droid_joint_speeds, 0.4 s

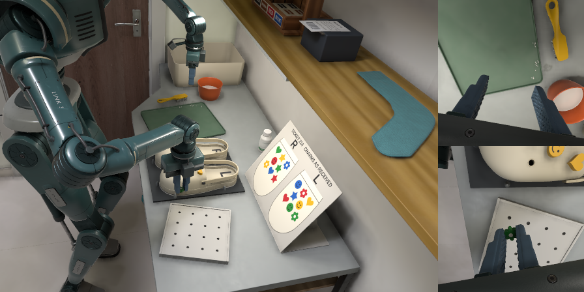R joints 45 45 -73 101 -123 81 -64, 405 -207 107, 0 0 -100, 88 47 0, 15. L joints 79 69 -105 110 77 -68 44, 389 336 180, 0 1 -100, 0 100 1, 60. Torso joints 457. Base. Camera 453 -982 868, 5 79 -61, 99 2 10

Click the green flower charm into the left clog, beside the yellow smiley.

[-0.06, -0.48, 0.12, -0.07, -0.21, 0.31, 1.46, 1.00, 0.00, 0.00, 0.00, 0.00, 0.00, 0.00, 0.00, 0.46, 0.000, 0.000, 0.000, 0.000]
